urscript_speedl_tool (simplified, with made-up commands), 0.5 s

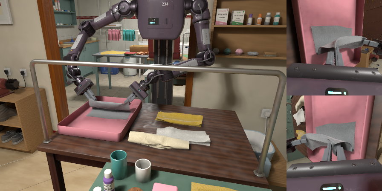R -301 430 1084, 61 69 -40, -73 68 6, 12. L -96 430 1044, -72 69 -7, -67 -68 28, 2. Base. Camera 510, 0 35 94, 100 0 0

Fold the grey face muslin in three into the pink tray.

right: speedl(in_tool([0.031, 0.026, 0.036, -0.13, 0.03, 0.46]), a=5)
right: rq_move(241)
left: speedl(in_tool([0.030, -0.025, 0.035, 0.12, 0.04, -0.45]), a=5)
left: rq_move(251)
set_base([0.000, 0.000, 0.000])
